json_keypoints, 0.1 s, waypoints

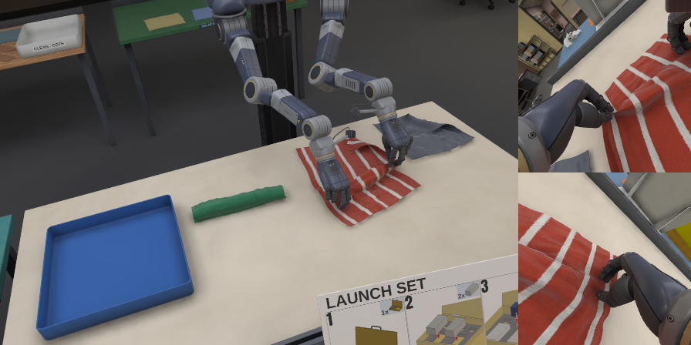R 746 -95 15, -1 0 -100, 100 5 -1, 20, tips 15 29 124, 24 64 125, 6 64 125, -10 40 66, -21 39 60. L 694 119 59, 7 1 -100, -100 -4 -7, 0, tips 15 -39 125, 25 -49 125, 6 -51 125, -10 -43 56, -22 -42 51. Base. Camera 1659 -556 916, -77 19 -60, 31 95 -10
{"right": {"points": [748.1, -95.3, 135.4, 726.5, -96.4, 15.7, 766.3, -94.5, 15.1], "thumb": [14.7, 29.4, 124.5], "index": [23.6, 64.1, 125.4], "middle": [6.4, 64.5, 125.3], "ring": [-9.8, 40.4, 66.0], "little": [-21.4, 39.1, 59.6]}, "left": {"points": [685.2, 118.5, 178.4, 683.8, 118.8, 58.0, 703.7, 119.6, 59.4], "thumb": [14.5, -39.0, 125.3], "index": [24.5, -48.9, 125.3], "middle": [6.0, -50.6, 125.4], "ring": [-10.0, -43.2, 56.0], "little": [-21.8, -42.1, 51.1]}, "base": [0.0, 0.0, 0.000]}

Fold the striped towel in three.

{"right": {"points": [746.5, -96.4, 139.5, 716.9, -98.0, 19.9, 772.0, -95.5, 19.0], "thumb": [14.7, 19.5, 123.9], "index": [23.7, 77.9, 125.7], "middle": [5.9, 76.1, 125.7], "ring": [-9.8, 40.2, 65.0], "little": [-21.2, 39.1, 59.8]}, "left": {"points": [684.5, 117.8, 177.4, 684.1, 118.1, 57.0, 704.0, 119.0, 58.6], "thumb": [16.5, -57.8, 118.7], "index": [21.7, -41.3, 122.4], "middle": [5.8, -43.6, 122.1], "ring": [-10.1, -43.5, 56.0], "little": [-21.4, -42.1, 51.0]}, "base": [0.1, 0.2, 0.000]}
